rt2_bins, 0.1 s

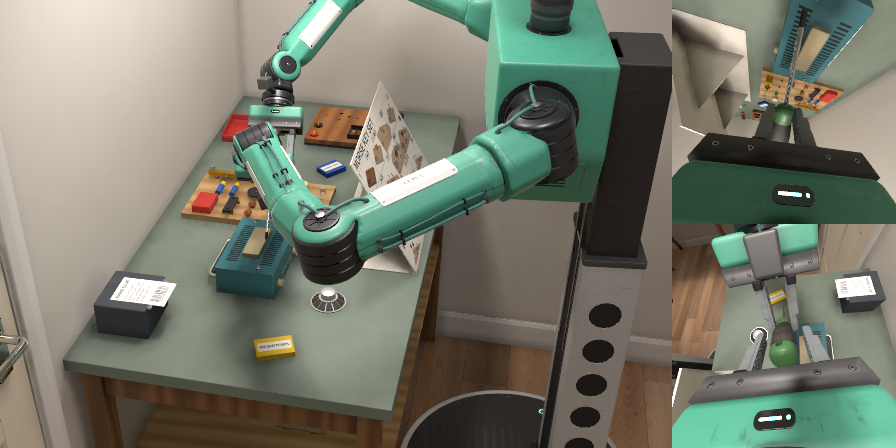R 579 -38 270, -1 74 -67, 100 1 0, 54. L 578 -1 241, 1 -62 -79, 100 1 0, 26. Base. Camera 278 1639 1245, 8 -83 -55, -99 -10 0

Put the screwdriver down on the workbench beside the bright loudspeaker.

0 128 116 139 128 128 128 131 128 128 128 128 128 128 255 128 128 128
